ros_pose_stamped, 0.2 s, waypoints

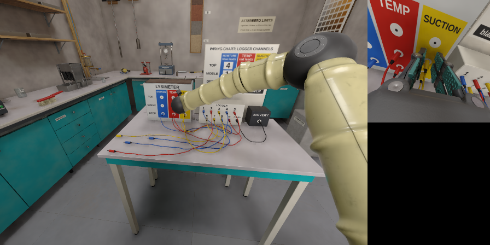R 987 92 997, 94 0 -34, 0 -100 1, 23. Base. Camera 142 9 1318, 88 9 -47, 10 -99 0
pose: {position: {x: 0.9869, y: 0.0918, z: 0.9969}, orientation: {x: 0.819, y: 0.002, z: 0.573, w: 0.004}}
gripper: {position: 0.0228}
base: {forward: 0.0000, left: 0.0000, turn_left: 0.000}

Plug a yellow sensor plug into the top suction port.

pose: {position: {x: 0.9618, y: 0.1030, z: 1.0196}, orientation: {x: 0.819, y: 0.024, z: 0.573, w: -0.011}}
